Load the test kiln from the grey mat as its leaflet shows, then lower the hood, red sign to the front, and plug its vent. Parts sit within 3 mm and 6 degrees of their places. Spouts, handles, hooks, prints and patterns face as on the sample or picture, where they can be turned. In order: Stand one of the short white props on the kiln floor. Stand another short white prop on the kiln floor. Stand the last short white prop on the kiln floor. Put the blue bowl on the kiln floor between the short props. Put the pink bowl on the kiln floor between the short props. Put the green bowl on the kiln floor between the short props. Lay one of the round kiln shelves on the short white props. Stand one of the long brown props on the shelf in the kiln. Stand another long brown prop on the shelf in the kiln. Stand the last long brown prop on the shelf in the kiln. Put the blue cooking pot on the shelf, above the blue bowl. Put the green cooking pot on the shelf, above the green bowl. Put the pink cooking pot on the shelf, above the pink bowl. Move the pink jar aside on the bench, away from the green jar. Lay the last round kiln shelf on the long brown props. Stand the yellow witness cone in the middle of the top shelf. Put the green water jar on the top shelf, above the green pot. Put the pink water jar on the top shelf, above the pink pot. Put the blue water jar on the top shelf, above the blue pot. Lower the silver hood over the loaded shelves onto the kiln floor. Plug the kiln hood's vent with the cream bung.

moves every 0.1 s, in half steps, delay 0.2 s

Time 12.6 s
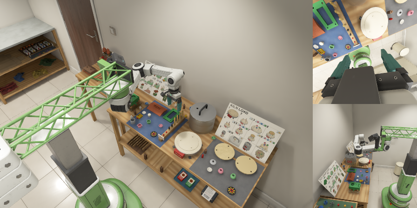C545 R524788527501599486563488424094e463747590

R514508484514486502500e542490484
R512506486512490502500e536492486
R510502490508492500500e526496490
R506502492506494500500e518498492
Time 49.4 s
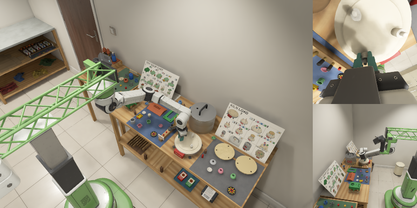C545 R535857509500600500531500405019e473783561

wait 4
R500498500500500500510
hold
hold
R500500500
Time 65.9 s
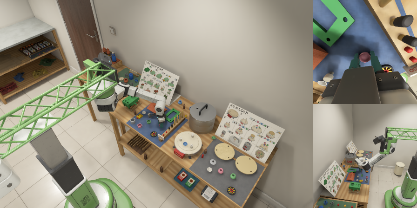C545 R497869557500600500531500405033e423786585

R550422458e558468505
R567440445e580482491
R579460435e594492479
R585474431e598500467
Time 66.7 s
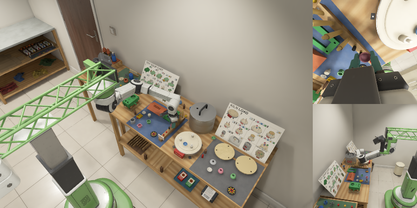C545 R525849534500600500531500405033e456778577

R583494431e585494437
R575502437e573498437
R554518455e548506448
R532534474e526514464
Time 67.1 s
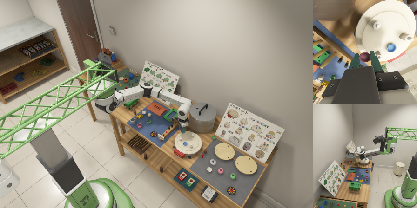C545 R543848519499600500531500405033e475777564

R514540490
R504536498
R498522500
hold
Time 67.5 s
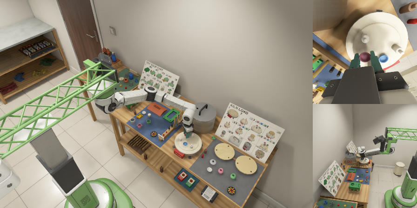C545 R547855515500600500531500405033e478780558

hold
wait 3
R500506500
R500512500
R500514498
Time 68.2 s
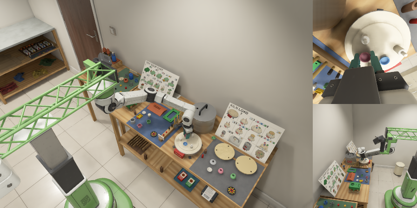C545 R547856515500600500531500405033e478781558

R500512498500500500510
hold
hold
hold
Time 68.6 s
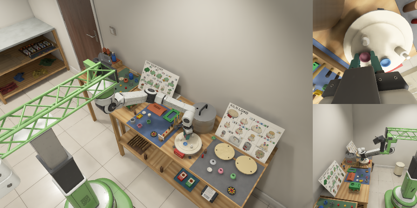C545 R547859515500600500531500405033e478783557

hold
hold
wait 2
R500482500
R500460500
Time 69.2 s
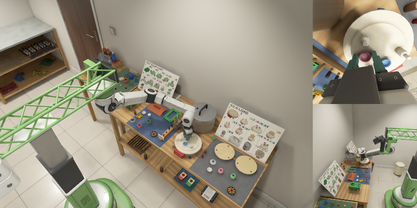C545 R547859515500600500531500405043e478783557

R500438500e502468516
R500428500e504462518
R500436500e504466514
R498454500
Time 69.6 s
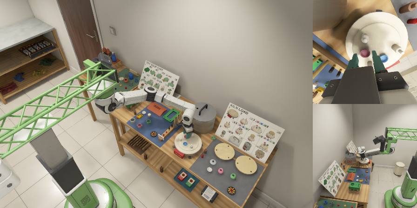C545 R547849515500600500531500405043e478777560

R498476500
R500492500
hold
hold
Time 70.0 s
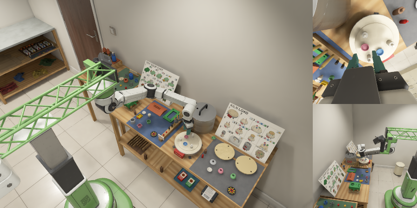C545 R547841515500600500531500405043e479774561

hold
B501496500
B502488500
B503479500
B504470500
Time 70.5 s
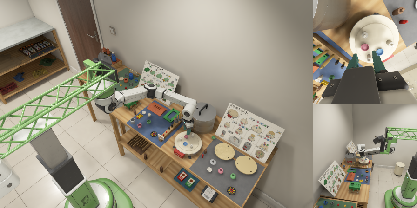C545 R548841515500600500531500405043e481774560

B505463500
B506456499
B507450499
B508446500
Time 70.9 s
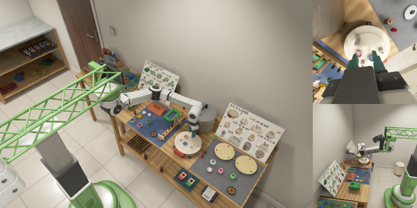C545 R560841506500600500531500405043e494774550

B509442500
B509438499
B509436499
B509437499
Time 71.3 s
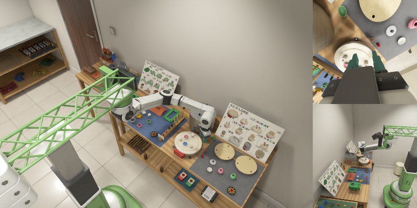C545 R581841492500600500531500405043e516774536

B509438499
B509440500
B508443500
B507447499
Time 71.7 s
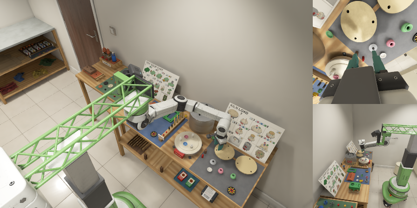C545 R608841473500600500531500405043e540774520

B507452499
B506459500
B505467500
B503475499
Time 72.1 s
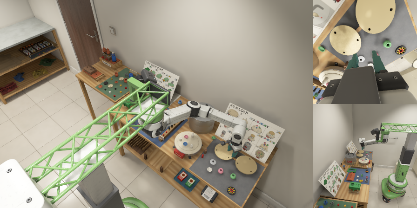C545 R624841462500600500530500405043e558774507

B502482499
B501491500
hold
hold
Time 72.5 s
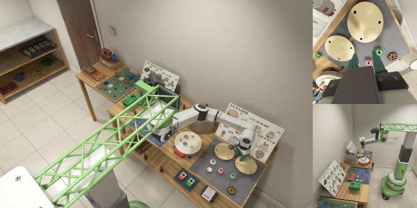C545 R633841456500600500530500405043e565774502

hold
R500500502500500500504
R494504514500504500500
R486512528500506500500
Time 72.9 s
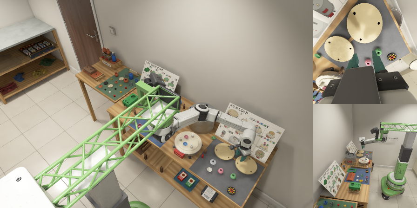C545 R633841456500600500530500405043e565774502

R476518550500508500500
R469520572500508500500
R463522584500506500500e444506547
R459522588500506500500e442504545
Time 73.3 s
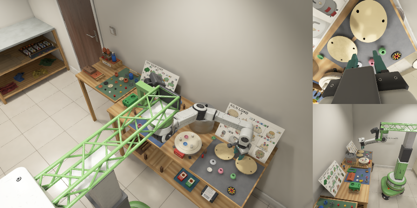C545 R629844464500600500526500403047e558776508

R459522590500508500500e440504543
R459524590500508500500e442506537
R459524590500508500500e442506533
R459522592500510500500e444504529
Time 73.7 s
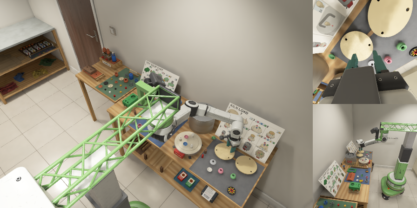C545 R621849483500600500520500402047e545777518

R461522592500510500500e446504525
R459524590500508500500e448502523
R461528588500506500500
R463532584500508500500
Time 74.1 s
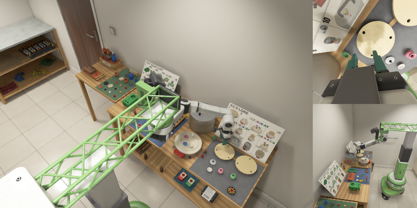C545 R612855503500600500514500401047e532778524

R469540568502510500500
R478544550502510500500
R488542524
R496534508500502500500
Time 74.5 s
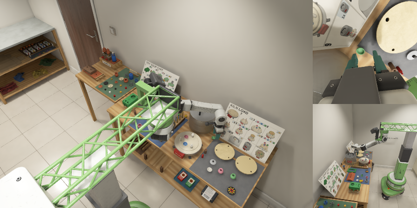C545 R605862520500600500507500400047e525781525

R500518500
hold
hold
hold
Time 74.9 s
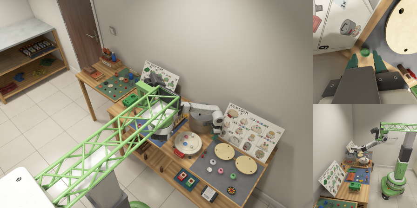C545 R604869522500600500505500400047e525784524

R500500500
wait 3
R500512498
R502524498500500502500
R502528498
R500524498
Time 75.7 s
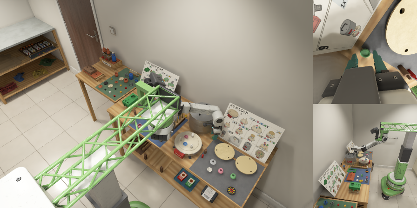C545 R604870522500600500505500400047e526785523

R498514498
R500504500
hold
R500498500500500500482
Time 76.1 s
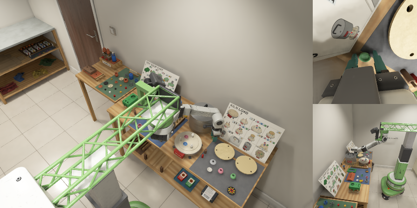C545 R604875521499600500505500400047e527787522

hold
hold
R500500500
hold
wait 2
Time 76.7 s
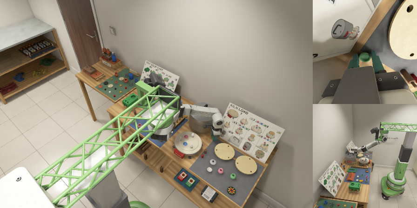C545 R604875521499600500505500400033e527787522

hold
R500500500500500500495
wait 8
R500478500e496482510
R498454496
R486432482
R470426464500500500500
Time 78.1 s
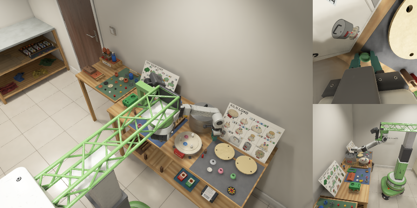C545 R604871521500600500505500400033e526784524

R453436444e452472526
R439452429e448480521
R425462429e440486517
R413466441e430488515
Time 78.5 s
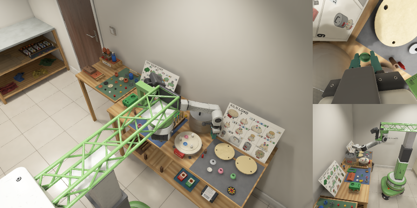C545 R597858512500600501505501400033e517778529

R402468463498500500500e416486513
R396470485e404482511
R398476503e400478507
R408490509
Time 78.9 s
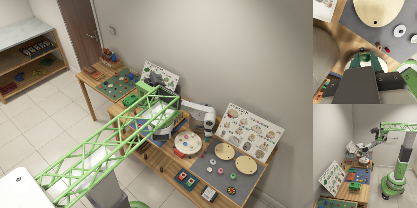C545 R577850502501600500505500400033e499775532

R434512509
R462532506
R484540502
R496536502
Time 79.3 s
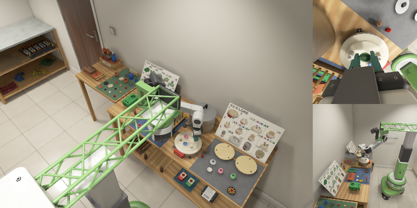C545 R560850504500600500505500400033e484774531

R500522500
hold
hold
hold
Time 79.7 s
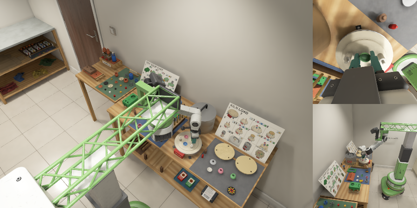C545 R559856504500600500505500400033e483777530

hold
R500506500
R502514500
R502514498
R500510498500500500510
R500506500
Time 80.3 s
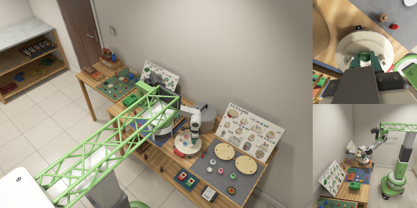C545 R560858504500600500505500400033e484778530

hold
hold
hold
hold
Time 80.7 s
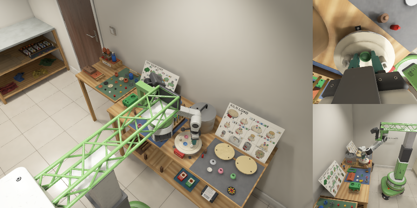C545 R560859504500600500505500400043e484778530

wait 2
R500478500504502498500
R500456500508504498500
R508440498518506496500
R518434492528510494540
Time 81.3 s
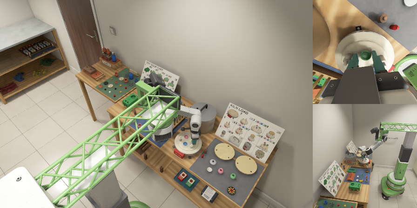C545 R560855504501600503504503400043e484776531

R532440482532512492540e562462519
R548454470534514490540
R564470457534514492540
R577484445532512492540
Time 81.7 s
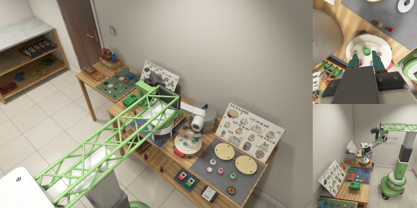C545 R566843500508597525496525403043e496769534

R583496439532512492540
R585504437532512492535e654520453
R585506435532512492500e653512441
R585506435532514492500e659484428
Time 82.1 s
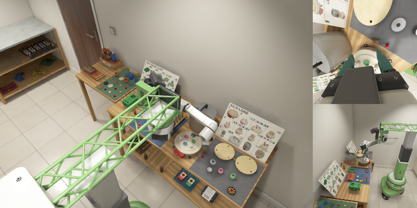C545 R584841488517587546490548413077e528773528

R587506435532514492500e663460410
R587504435534512490500e655456391
R585504433532512490500e635462379
R587504433532514492500e611476373
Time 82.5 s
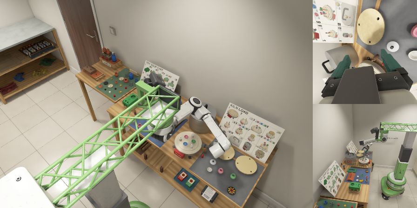C545 R602843474527572564486569429094e562767508

R587504433532514492500e585498373
R585504431532514492500e563514379
R585504431528512492500e547520382
R585508433526510494500e535522384
